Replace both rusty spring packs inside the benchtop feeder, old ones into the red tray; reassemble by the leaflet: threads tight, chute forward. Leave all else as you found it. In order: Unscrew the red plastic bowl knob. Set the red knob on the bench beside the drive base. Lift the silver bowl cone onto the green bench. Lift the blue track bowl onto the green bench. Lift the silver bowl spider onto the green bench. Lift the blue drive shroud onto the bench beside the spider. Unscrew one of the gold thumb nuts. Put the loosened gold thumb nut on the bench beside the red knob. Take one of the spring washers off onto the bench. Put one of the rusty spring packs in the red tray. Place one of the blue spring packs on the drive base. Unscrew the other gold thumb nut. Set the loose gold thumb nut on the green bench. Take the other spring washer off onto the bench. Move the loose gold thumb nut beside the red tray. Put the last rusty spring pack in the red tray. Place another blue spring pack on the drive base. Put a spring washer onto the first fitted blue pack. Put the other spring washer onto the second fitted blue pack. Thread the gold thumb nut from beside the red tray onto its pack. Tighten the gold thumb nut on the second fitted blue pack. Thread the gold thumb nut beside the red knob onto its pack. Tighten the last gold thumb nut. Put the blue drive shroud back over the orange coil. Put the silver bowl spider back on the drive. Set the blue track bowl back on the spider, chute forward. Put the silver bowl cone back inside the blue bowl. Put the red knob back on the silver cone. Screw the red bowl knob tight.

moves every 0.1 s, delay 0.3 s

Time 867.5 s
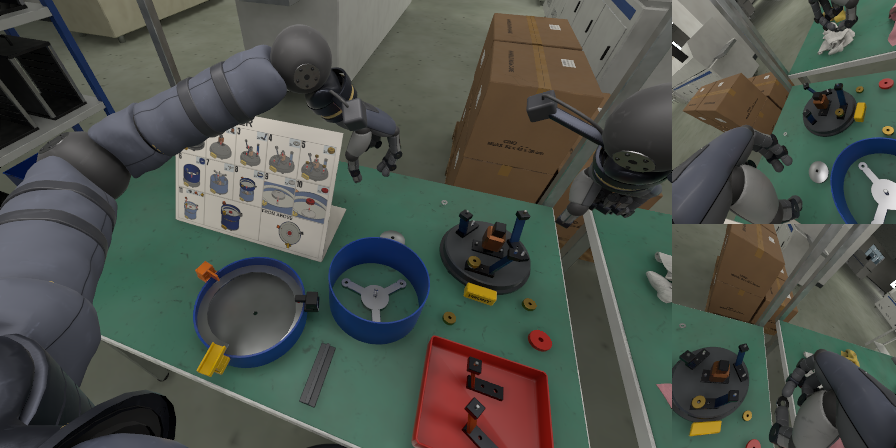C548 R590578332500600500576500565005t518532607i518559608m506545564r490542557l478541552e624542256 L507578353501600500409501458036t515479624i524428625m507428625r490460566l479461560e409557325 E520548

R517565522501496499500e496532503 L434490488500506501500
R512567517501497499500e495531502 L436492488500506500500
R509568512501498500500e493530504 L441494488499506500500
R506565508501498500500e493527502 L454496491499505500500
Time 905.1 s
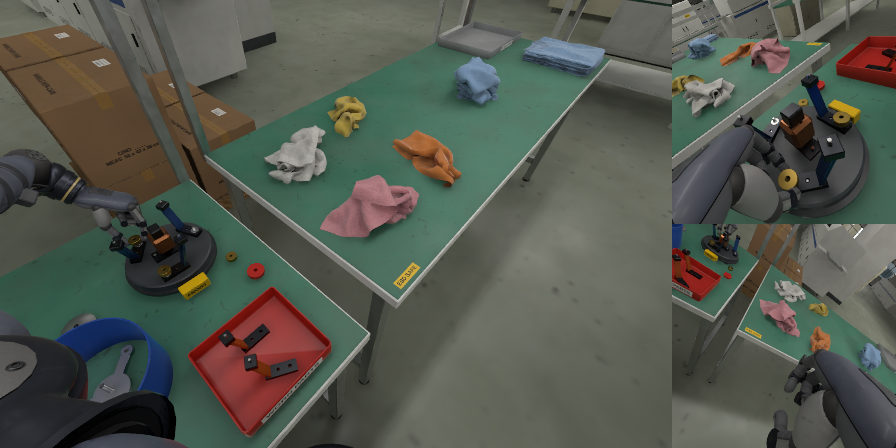C548 R608572285501600500444500583012t517528607i517566607m506544574r490540566l478539559e632546192 L383632360513595472409500459010t517470624i515435626m507456563r489457556l478458551e381562299 E520548

Lt500502500i500497500
L500495500t499494499i501505499m499501511r501503510l501502508
L500487499500500501500t499489498i501510498m499501508r501502507l501502506
L499483498500499503500t499491498m500500505
L498486497501497506500t499497499i500504499m500500502r500500502l500500502
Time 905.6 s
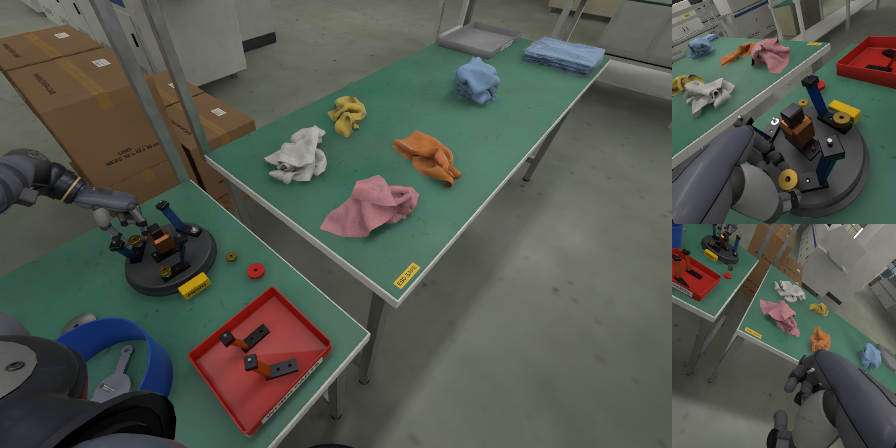C548 R608572285501600500444500583012t517528607i517566607m506544574r490540566l478539559e633546192 L383632360513595472409500459014t516473625i515433626m507456563r489457556l478459551e380562299 E520548

L498490497501495508500t499511501i499490501m500500502
L497491495501494511500t500523501i499478501r500500502l500500502
L496492495501493512500t500511501i499490501m500500502r500500502
L496492495501493513500t500512500i500489500m500500502
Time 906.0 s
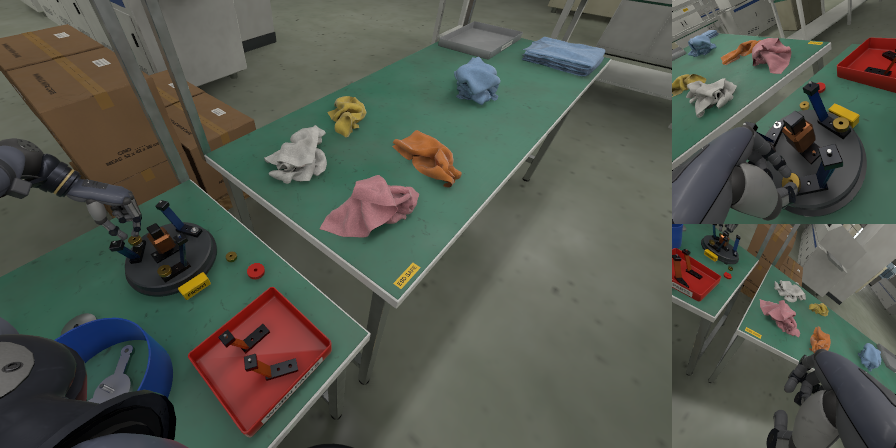C548 R608572285501600500444500583012t517528607i517566607m506544574r490540566l478539559e632546192 L382626360507596473410494456002t515465623i516441624m506457571r490460564l479461558e376556293 E520548

L496494495500493513500t500502500i500499500
L496495495500493512500t500510500i500490500
L497497496500494511500t500516500i500484500
L497500497499495509500t500523500i500477500
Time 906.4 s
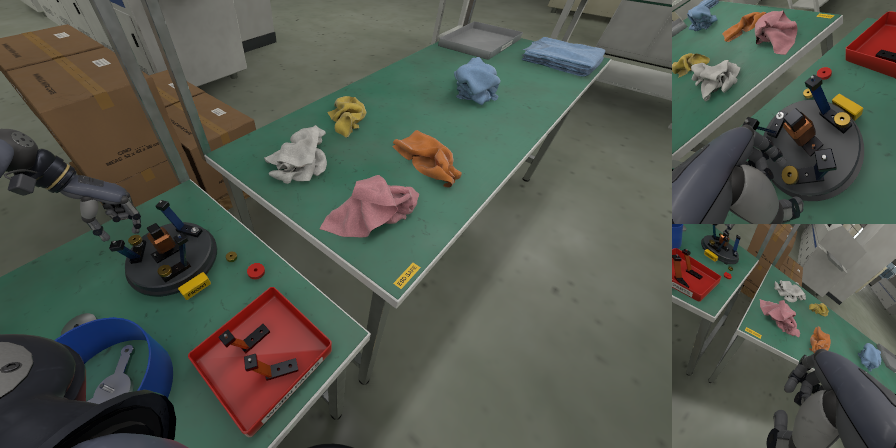C548 R608572285501600500444500583012t517528607i517566607m506544574r490540566l478539559e633546192 L380623358492596474418479447027t515482625i515424625m506457574r490460566l479461559e371549285 E520548

L498502498499497506500t500522498i500479498
hold
hold
L500500499500500500500
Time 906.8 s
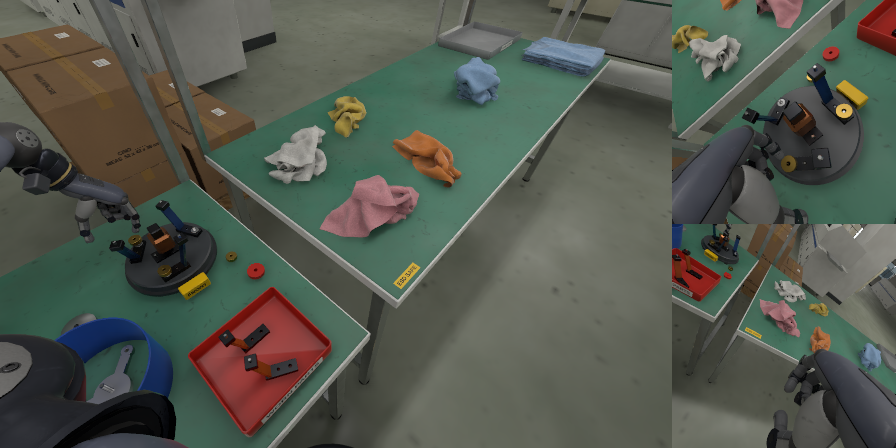C548 R608572285501600500444500583012t517528607i517566607m506544574r490540566l478539559e632546192 L378622356480594472427467441058t515502625i515402626m506457574r490460566l479461559e370547282 E520548

hold
hold
hold
hold
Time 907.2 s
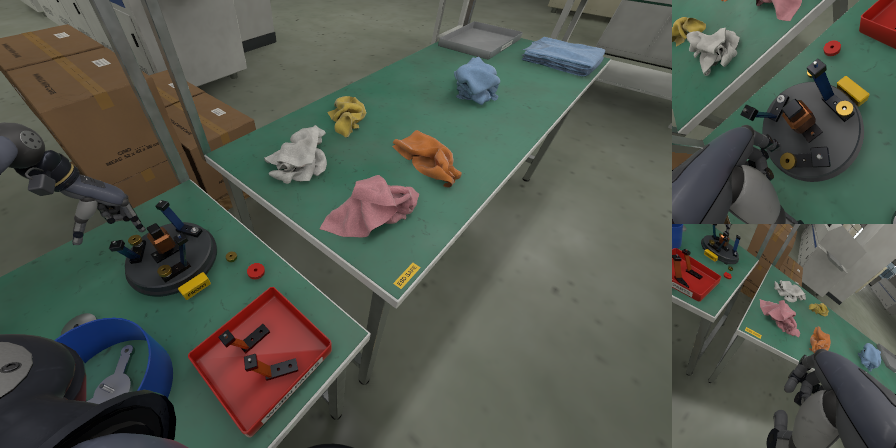C548 R608572285501600500444500583012t517528607i517566607m506544574r490540566l478539559e633546192 L378622356479594472427466440070t515512623i515397624m506457574r490460566l479461559e370547282 E520548

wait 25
L500506501
L500511501
L500513501
L500511501
L500506500
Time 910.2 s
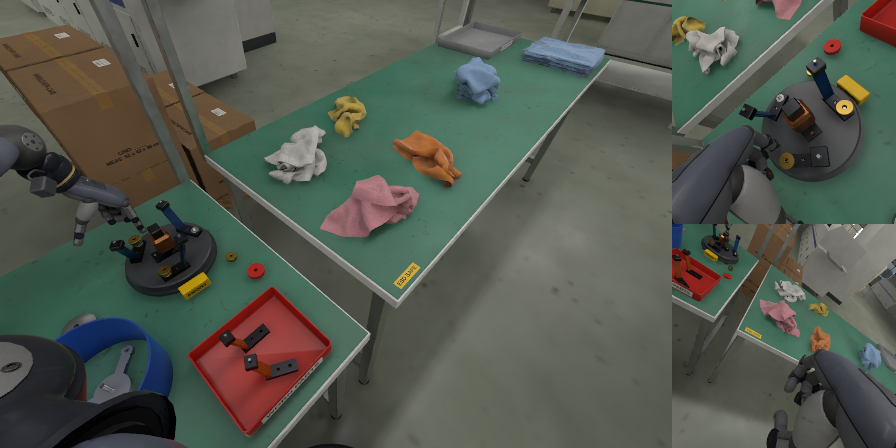C548 R608572285501600500444500583012t517528607i517566607m506544574r490540566l478539559e632546192 L378625356479594472427466440070t515512623i515397624m506457574r490460566l479461559e370548283 E520548

L500502500
hold
hold
hold
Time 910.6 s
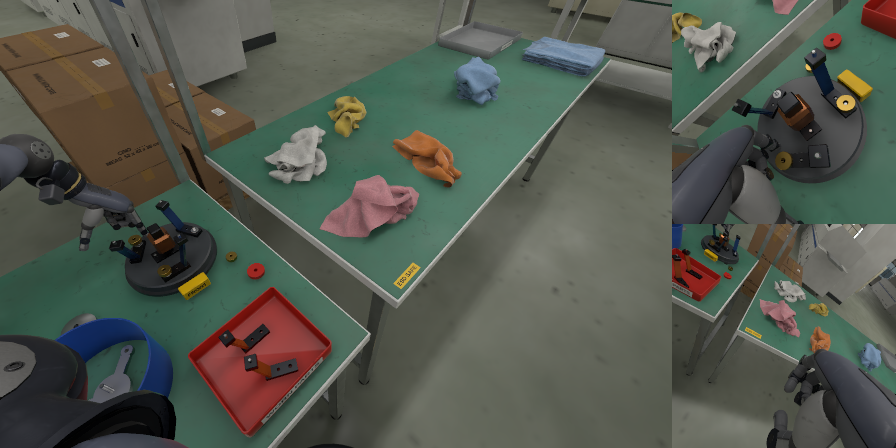C548 R608572285501600500444500583012t517528607i517566607m506544574r490540566l478539559e632546192 L378628356479594472427466440070t515512623i515397624m506457574r490460566l479461559e371549284 E520548

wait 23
L500499489
L500498480
L494498480
L489499486i500498499
L486500494
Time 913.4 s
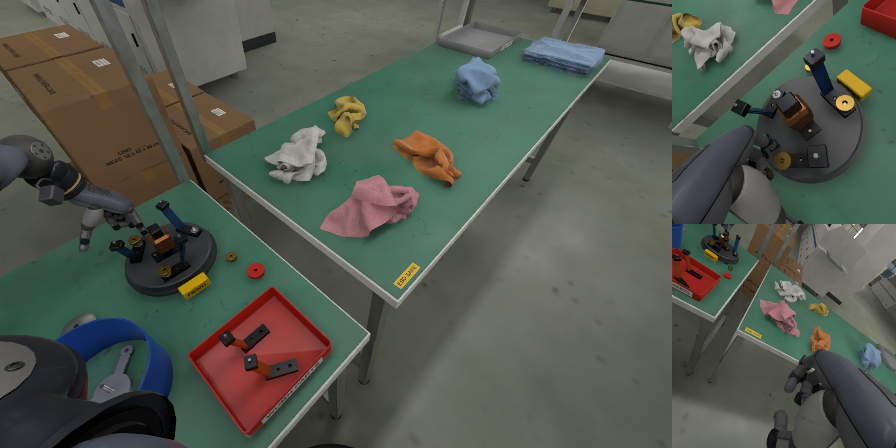C548 R608572285501600500444500583012t517528607i517566607m506544574r490540566l478539559e632546191 L378628353479594472427466441071t515512623i515396624m506457574r490460566l479461559e370546280 E520548

L484501500
L484501506500499500500
L486500512i497498499
L492500517
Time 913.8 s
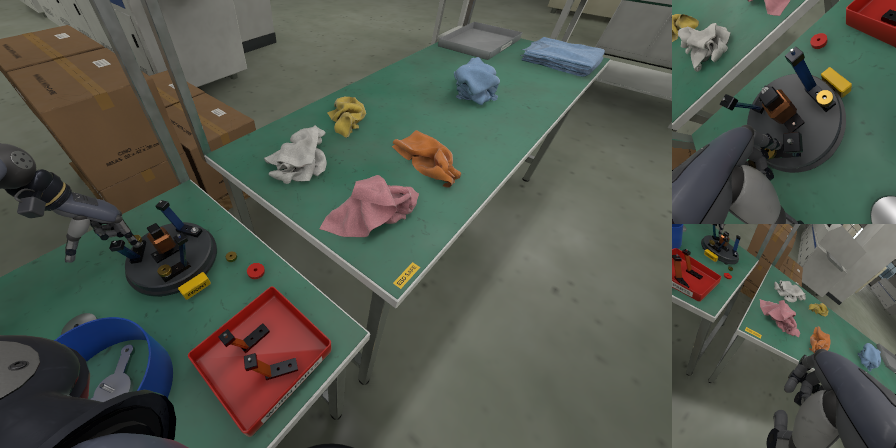C548 R608572285501600501444500583012t517528607i517566607m506544574r490540566l478539559e632546192 L374627349479594472427466441071t515512623i518395624m506457574r490460566l479461559e369544278 E520548

L501501518i496492497
L509500515i495490496
L515500510i496487495
L518500503i499488495
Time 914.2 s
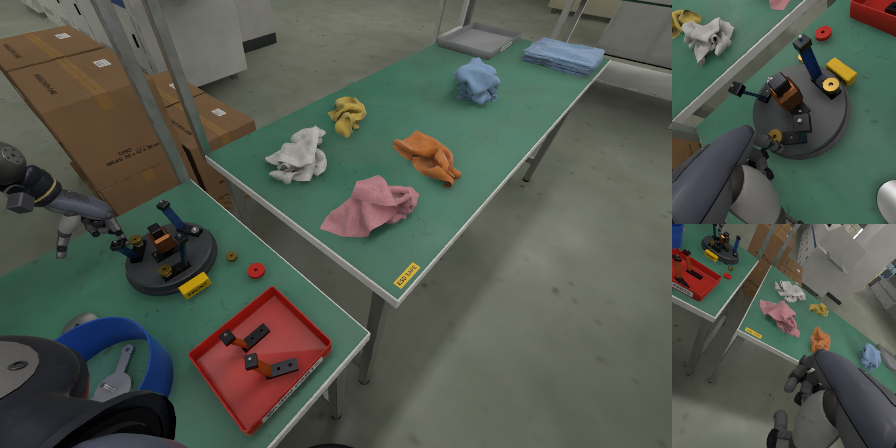C548 R608572285501600501444500583012t517528607i517566607m506544574r490540566l478539559e633546192 L369627352479594471427466441068t515512623i517402626m506457574r490460566l479461559e371547282 E520548

L517500496i502491496
L511499489i502497499
L505500486i502501501
L498500486i502503501
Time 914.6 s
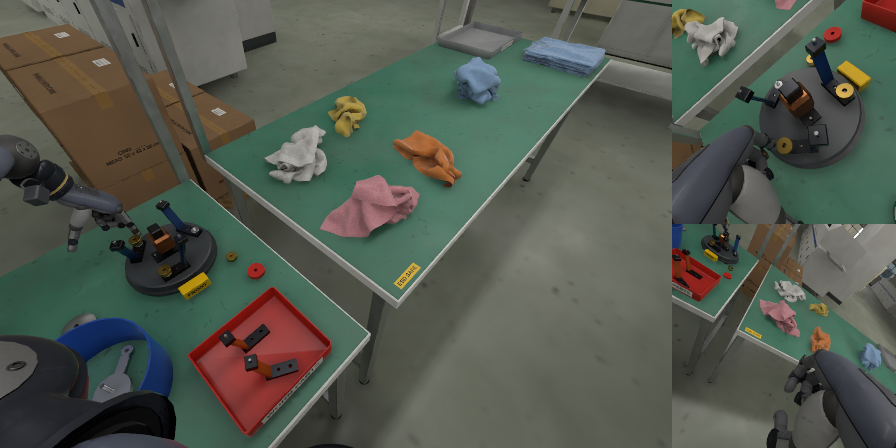C548 R608572285501600500444500583012t517528607i517566607m506544574r490540566l478539559e632546191 L375627355479594472428466440073t515512623i512391622m506457574r490460566l479461559e370547282 E520548

L493500488i502504502
L489500494i501504502
L485501499i499504501
L484501506i498503501
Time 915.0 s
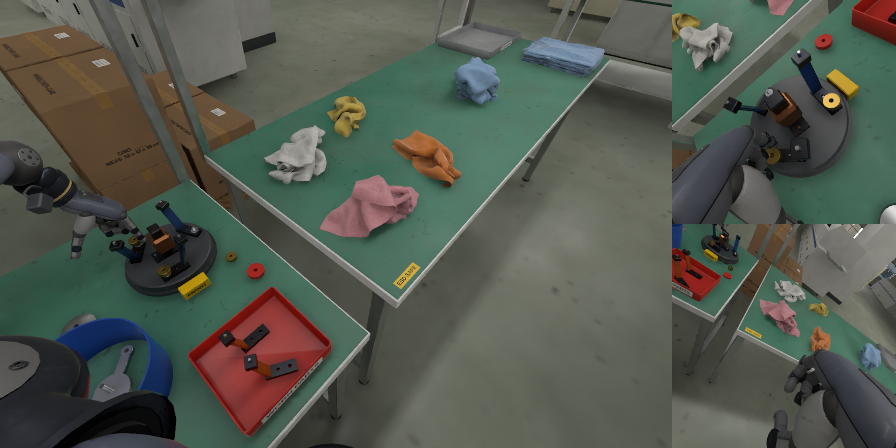C548 R608572285501600500444500583012t517528607i517566607m506544574r490540566l478539559e632546192 L376627350479594472428466440073t515512623i516391622m506457574r490460566l479461559e369544278 E520548

L486500512i497504501
L491500517
L496501520i491500499
L506501517i493493497
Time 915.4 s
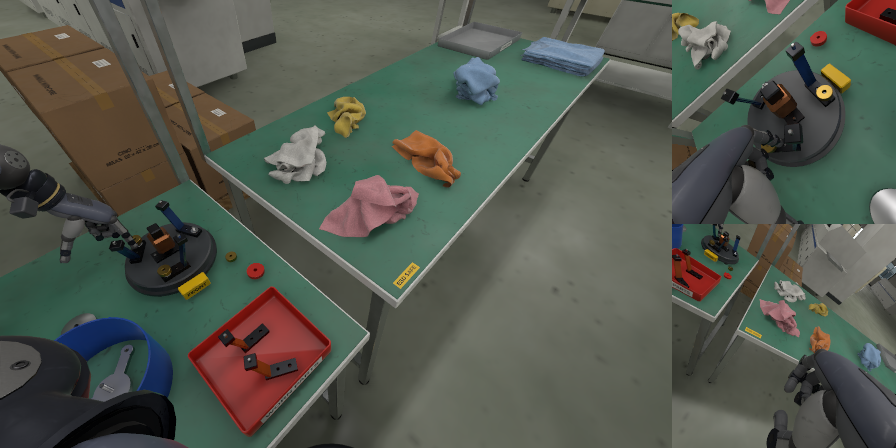C548 R608572285500600501444500583012t517528607i517566607m506544574r490540566l478539559e632546192 L371627349480594471426466442072t515512623i523394624m506457574r490460566l479461559e369545280 E520548

L514500511i493490496
L518499503i496487496
L519499497i499488496
L513499490i502492497
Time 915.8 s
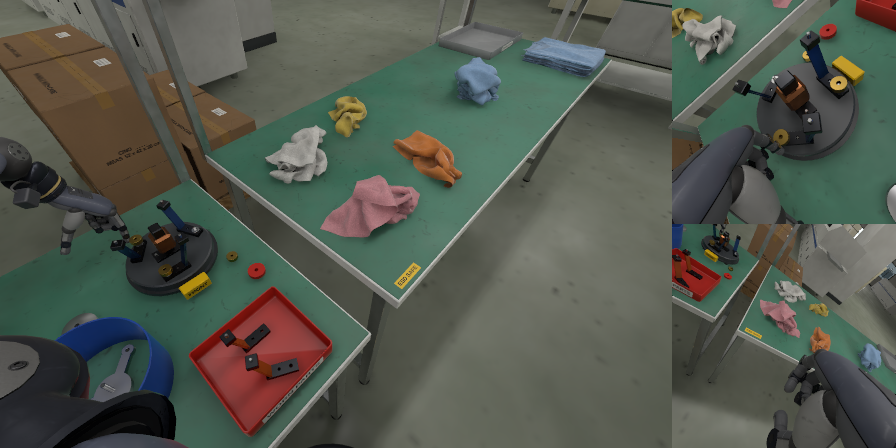C548 R608572285501600500444500583012t517528607i517566607m506544574r490540566l478539559e633546191 L371628355479594471427466440067t515512623i514404626m506457574r490460566l479461559e371548283 E520548

L506500486i503500500
L498500485i503501501
L492501487i503502501
L487500493i502502501
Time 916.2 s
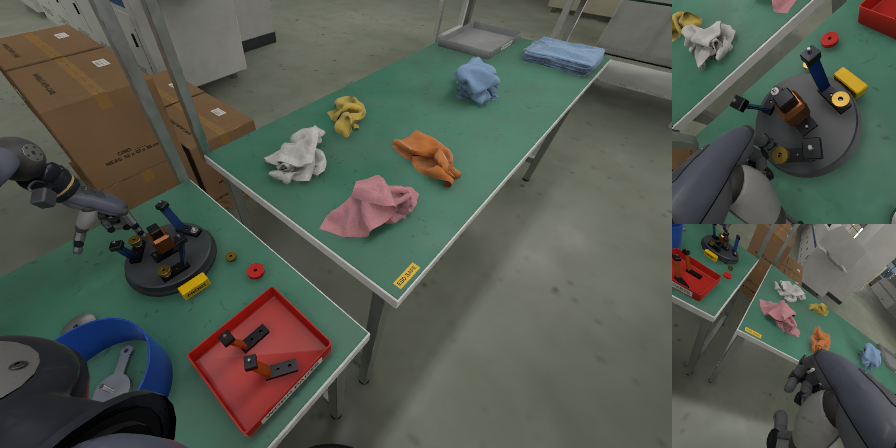C548 R608572285501600500444500583012t517528607i517566607m506544574r490540566l478539559e632546191 L376627353479594472428466440073t515512623i512392622m506457574r490460566l479461559e369546280 E520548

L485500499i501505502
L485500506i499505502
L486500512i498506502
L490500517i495505501
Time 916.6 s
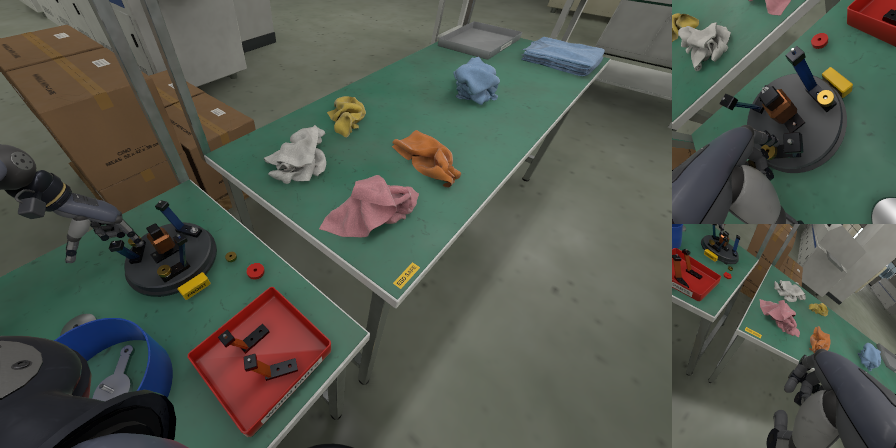C548 R608572285501600500444500583012t517528607i517566607m506544574r490540566l478539559e632546192 L374627348479594472427466441074t515512623i518390622m506457574r490460566l479461559e369544278 E520548

L495500520i490503500
L503501521i487498498
L513501517i492491497
L522500509i494487495
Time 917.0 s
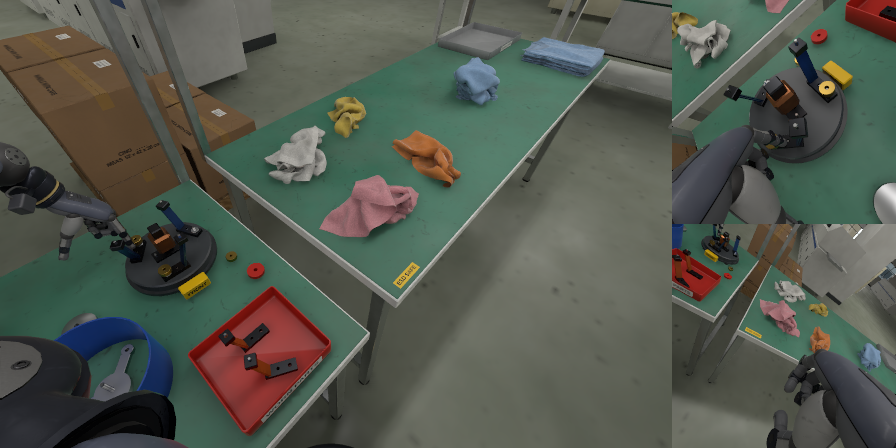C548 R608572285500600501444500583012t517528607i517566607m506544574r490540566l478539559e632546192 L370627352479593471426465442067t515512623i524403626m506457574r490460566l479461559e370547283 E520548

L526500501i497488496
R502500498 L516499498i500496498
R499499499 Li503499501
Li504501502
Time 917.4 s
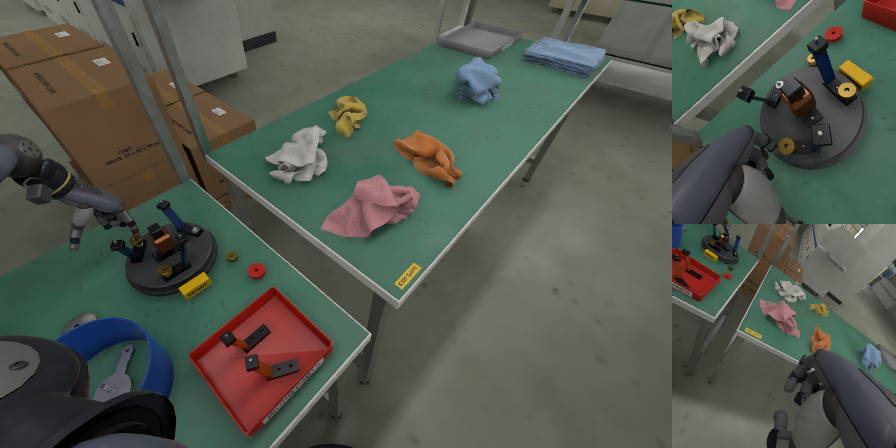C548 R608572285501600500444500583012t517528607i517566607m506544574r490540566l478539559e633546191 L376628356479594471427466440071t515512623i511396623m506457574r490460566l479461559e371549284 E520548

R499500501
Li502501501
hold
hold
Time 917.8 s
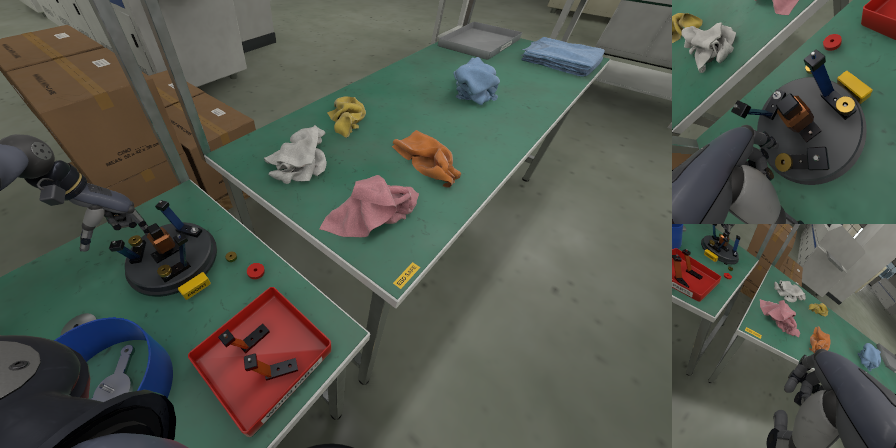C548 R608572285501600500444500583012t517528607i517566607m506544574r490540566l478539559e633546191 L378628356479594472428466440072t515512623i514393623m506457574r490460566l479461559e371548284 E520548

L500500499
hold
hold
hold
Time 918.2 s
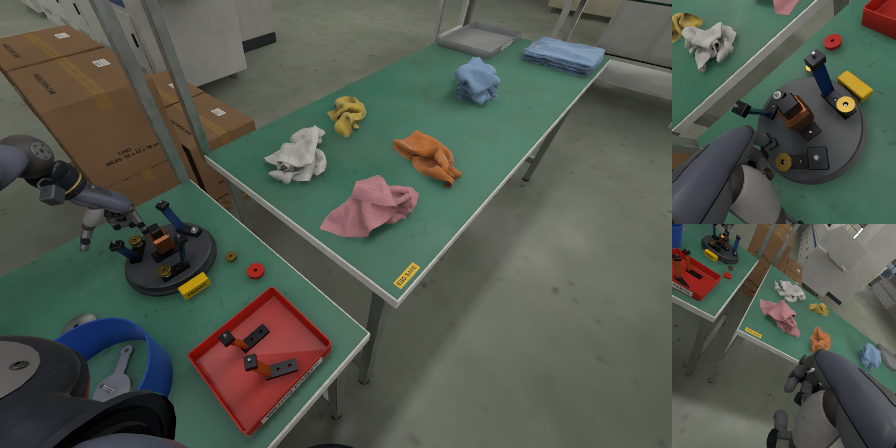C548 R608572285501600500444500583012t517528607i517566607m506544574r490540566l478539559e632546192 L378628356479594472428466440071t515512623i515395624m506457574r490460566l479461559e371548284 E520548

hold
hold
hold
hold
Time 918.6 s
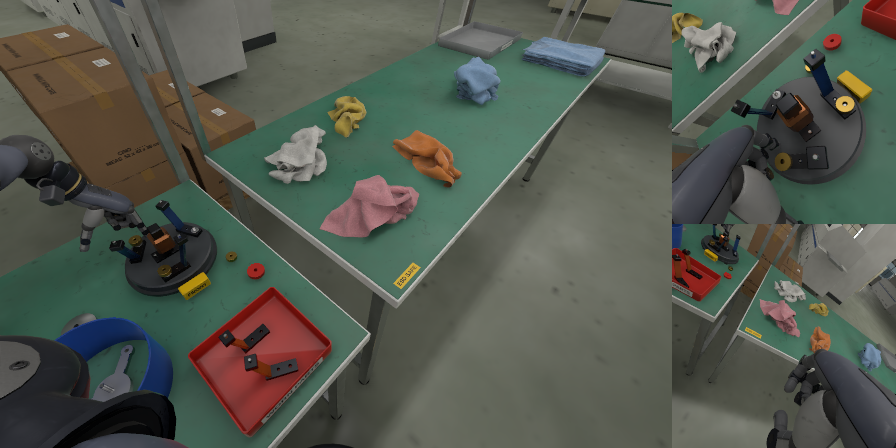C548 R608572285501600500444500583012t517528607i517566607m506544574r490540566l478539559e633546191 L378628356479594472428466440071t515512623i515395624m506457574r490460566l479461559e371548283 E520548

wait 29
L500500491
L498500482
L493499481500501500500
L489499486
L486500493
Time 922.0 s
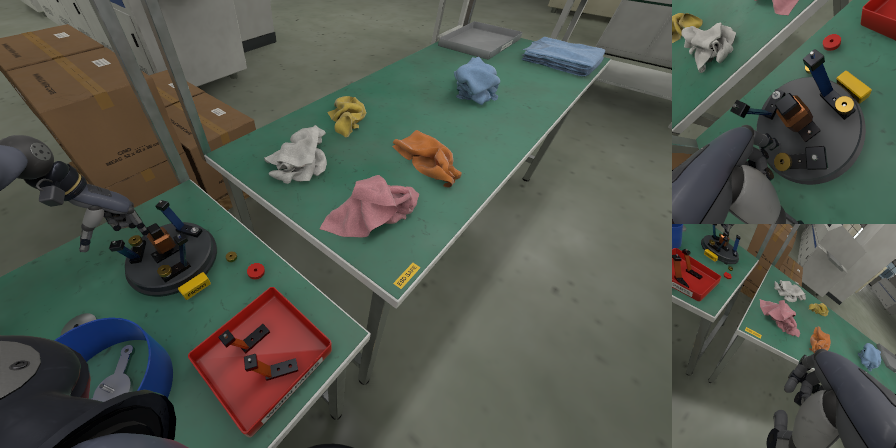C548 R608572285501600500444500583012t517528607i517566607m506544574r490540566l478539559e632546191 L378628353479594472428466440071t515512623i515395624m506457574r490460566l479461559e370546280 E520548

L484501500i499501500
L485501506
L487500512i497501500
L491500517i494498499
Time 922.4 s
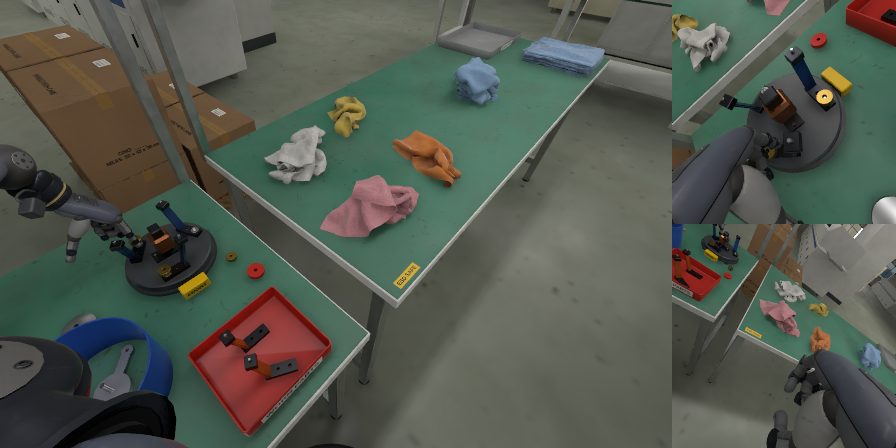C548 R608572285501600501444500583012t517528607i517566607m506544574r490540566l478539559e632546192 L374628349479594472427466441072t515512623i518394624m506457574r490460566l479461559e369544279 E520548

L499501519i494493497
L508501515i494491496
L515499511i495488495
L518499503i498489495
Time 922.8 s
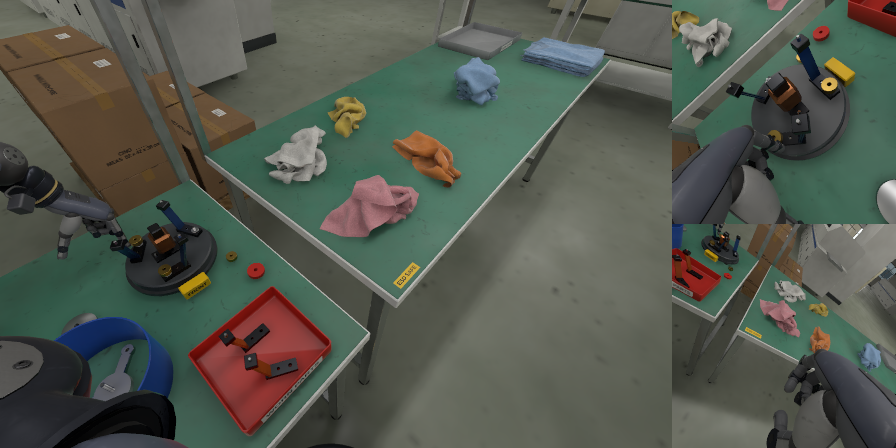C548 R608572285501600501444500583012t517528607i517566607m506544574r490540566l478539559e633546192 L369628352479594472427466441068t515512623i517402626m506457574r490460566l479461559e371547283 E520548

L518499496i501488496
L513499489i503491497
L506500485i503494498
L499500485i503502501
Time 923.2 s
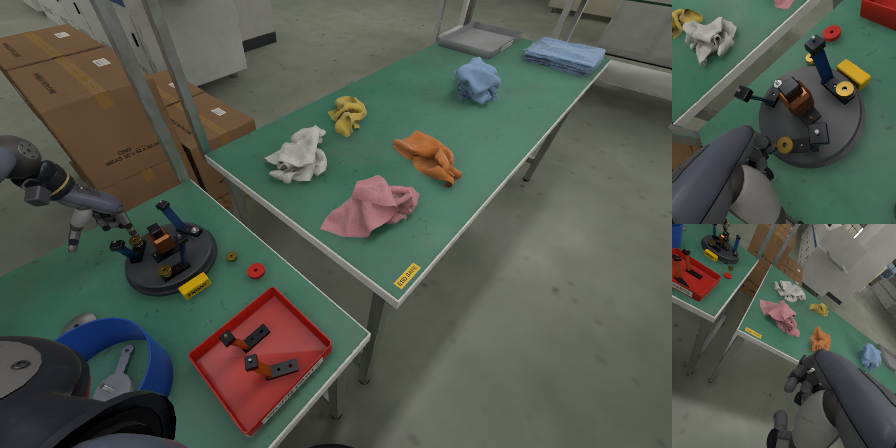C548 R608572285501600500444500583012t517528607i517566607m506544574r490540566l478539559e633546191 L374628355479594472427466440071t515512623i510395623m506457574r490460566l479461559e371548283 E520548

L494500488i502504502
L489500494i501506502
L485500499i500505502
L484500506i498505502
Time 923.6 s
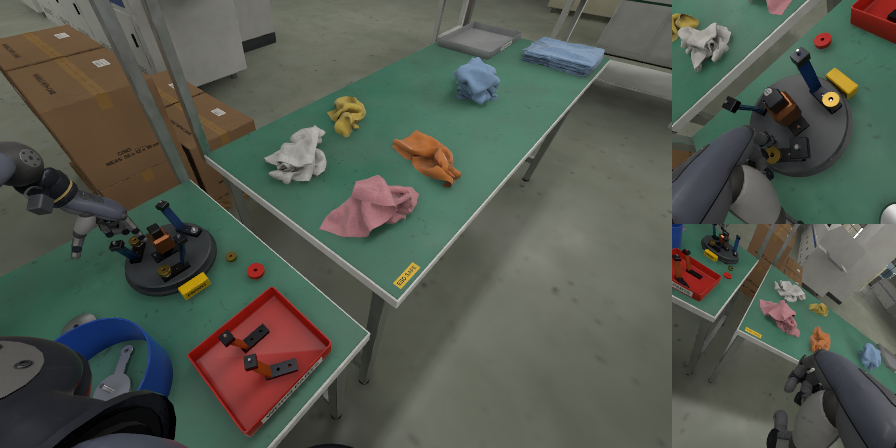C548 R608572285501600500444500583012t517528607i517566607m506544574r490540566l478539559e632546192 L376628350479594472427466441074t515512623i515390622m506457574r490460566l479461559e369544279 E520548

L486500512i497505502
L491500517i494504501
L496500521i491501500
L506501520i493494497
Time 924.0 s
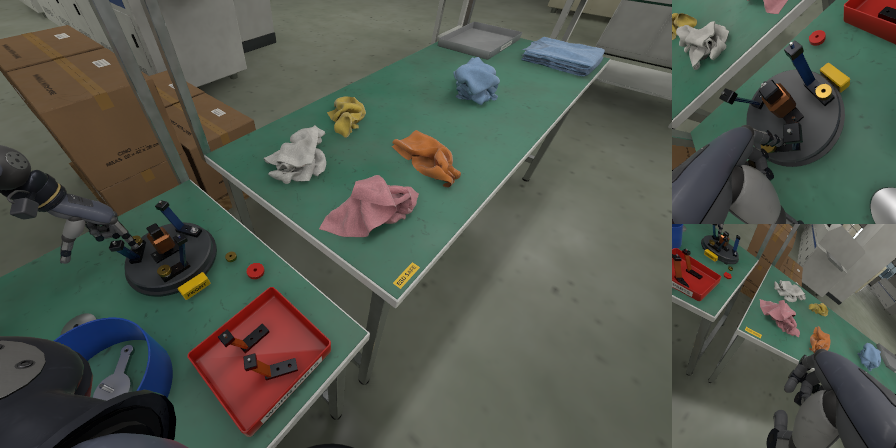C548 R608572285500600501444500583012t517528607i517566607m506544574r490540566l478539559e632546192 L371628349479594471426466442072t515512623i523394624m506457574r490460566l479461559e369545281 E520548

L515500515i493491496
L522499507i495488496
L524499500i498490496
L514499498i502497499
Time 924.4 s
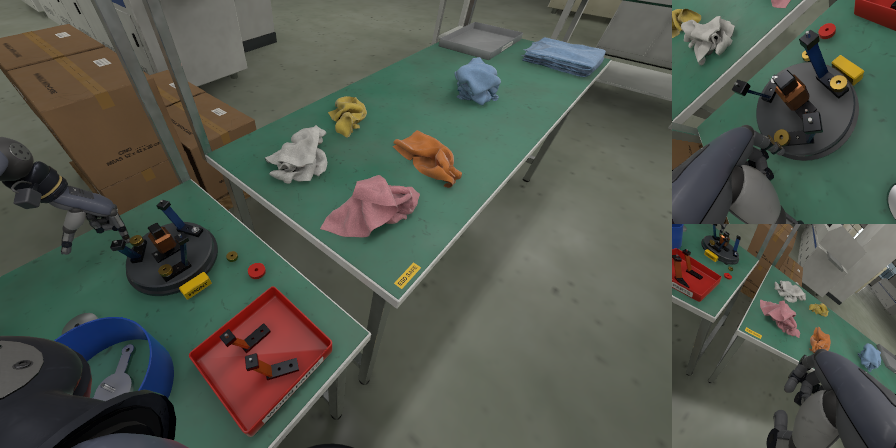C548 R608572285501600500444500583012t517528607i517566607m506544574r490540566l478539559e633546191 L371628355479594472427466441067t515512623i514404626m506457574r490460566l479461559e372549284 E520548

L504500499i504500501
hold
Li502502501
hold
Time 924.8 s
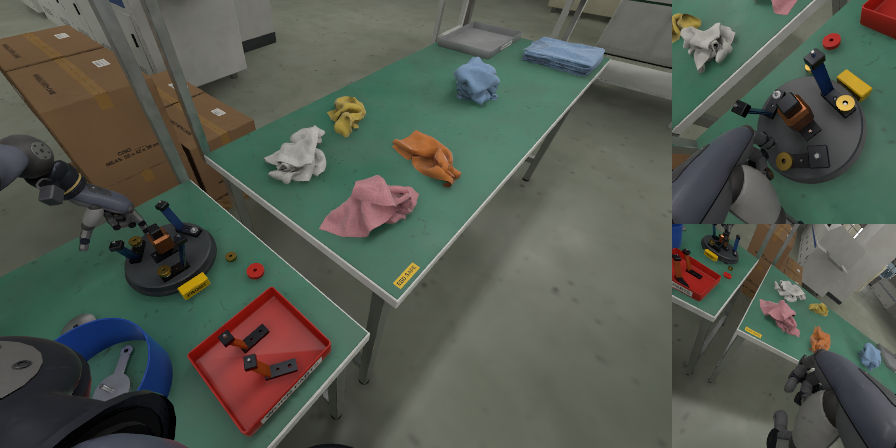C548 R608572285501600500444500583012t517528607i517566607m506544574r490540566l478539559e632546192 L378628356479594472427466441072t515512623i512393622m506457574r490460566l479461559e371548284 E520548

hold
hold
hold
hold
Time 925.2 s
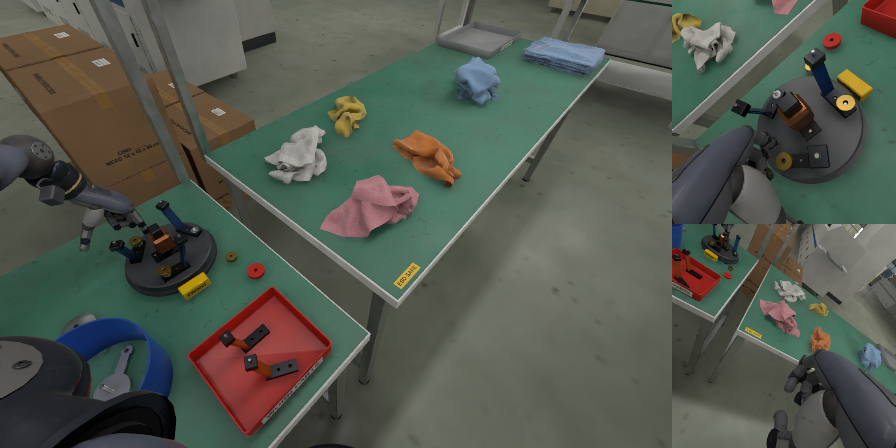C548 R608572285501600500444500583012t517528607i517566607m506544574r490540566l478539559e632546191 L378628356479594472427466441071t515512623i515395624m506457574r490460566l479461559e371548284 E520548

hold
hold
hold
hold
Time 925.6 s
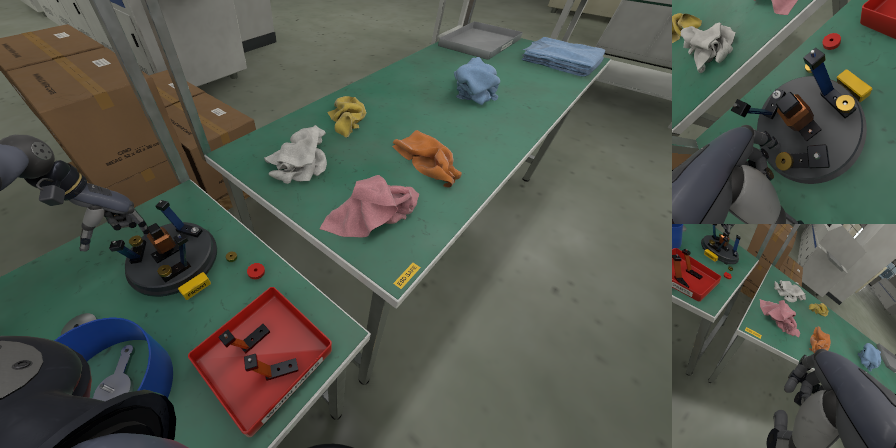C548 R608572285501600500444500583012t517528607i517566607m506544574r490540566l478539559e633546191 L378628356479594472427466441071t515512623i515395623m506457574r490460566l479461559e371548284 E520548

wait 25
L500500490
L499500481500499500500
L494500480
L489499486
L486500493
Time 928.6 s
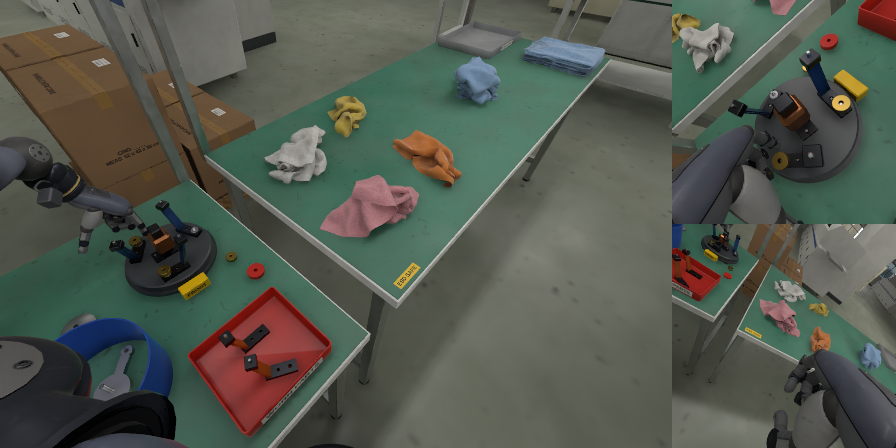C548 R608572285501600500444500583012t517528607i517566607m506544574r490540566l478539559e632546191 L378628352479594472427466440071t515512623i515395623m506457574r490460566l479461559e370546280 E520548

L485501500
L485501506
L486501512i497504501
L490501517i492505501
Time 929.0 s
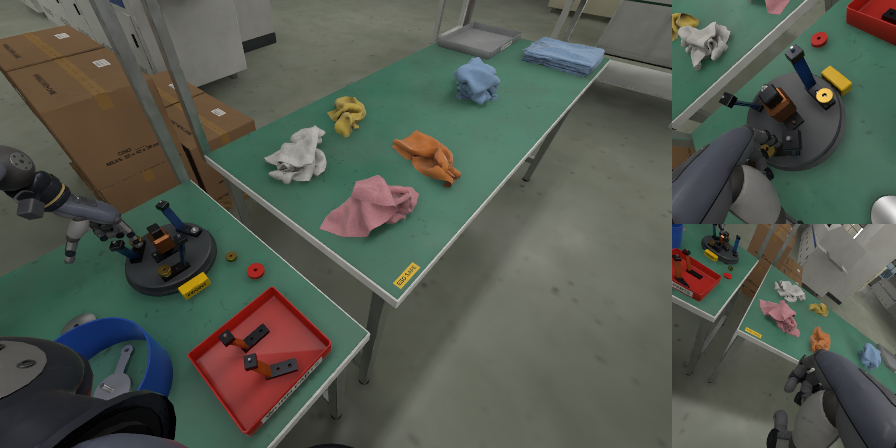C548 R608572285500600501444500583012t517528607i517566607m506544574r490540566l478539559e632546192 L373628348480594472427466441073t515512623i519392623m506457574r490460566l479461559e369544279 E520548

L495501520i488504500
L500501520i484502499
L504501518i481499498
L508501514i479498497
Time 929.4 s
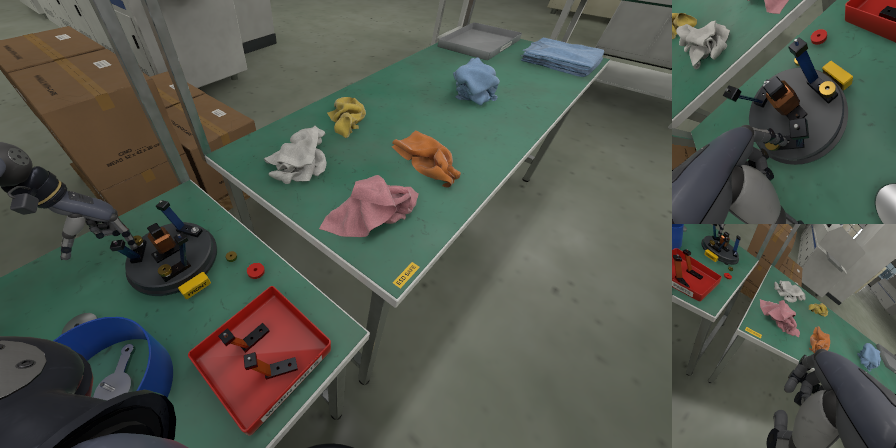C548 R608572285500600501444500583012t517528607i517566607m506544574r490540566l478539559e632546193 L371628352480593471425466444070t515512623i528398625m506457574r490460566l479461559e370548284 E520548

L510501508i478495497
L509501503i479492496
L504501498502496501500i482495496
L499501495
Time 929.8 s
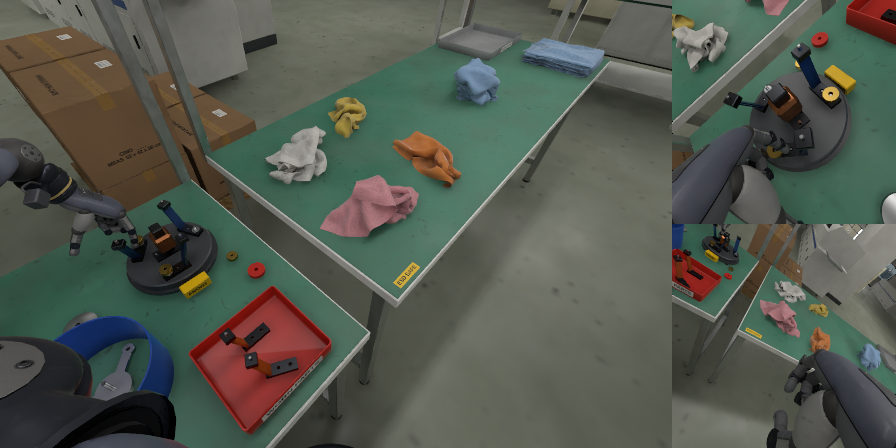C548 R608572285501600501444500583012t517528607i517566607m506544574r490540566l478539559e632546193 L376628353479593471425466444066t515512623i521405626m506457574r490460566l479461559e370548284 E520548

Li494505500
L498500497i495507501
R499500500 L498500498i496509502
Li497511503
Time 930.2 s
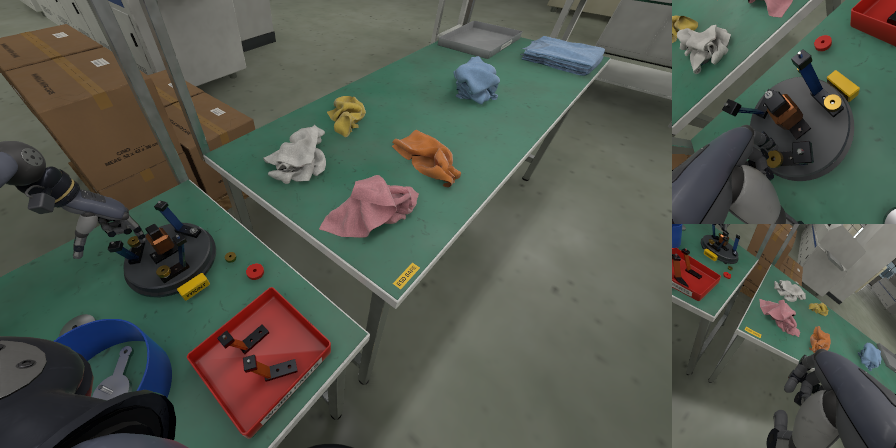C548 R608572285501600500444500583012t517528607i517566607m506544574r490540566l478539559e632546191 L378628351480594472427466441071t515512623i510395622m506457574r490460566l479461559e370545280 E520548

Li498513503
Li499513503
R500499499 Li500513503
R500499499 L495501497i501513503
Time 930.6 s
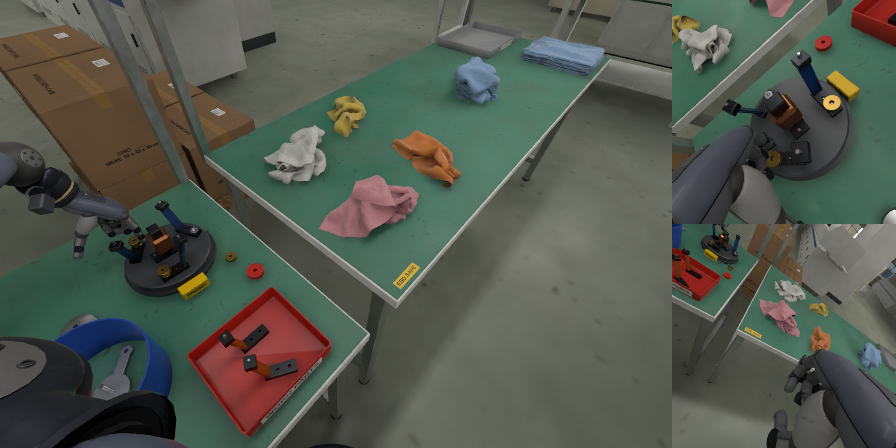C548 R608572285501600500444500583012t517528607i517566607m506544574r490540566l478539559e632546191 L378628351480594472427467441071t515512623i510396623m506457574r490460566l479461559e369545280 E520548

L494501495i502512503
L493500494i502512503
L492500494
L492501496i500508501
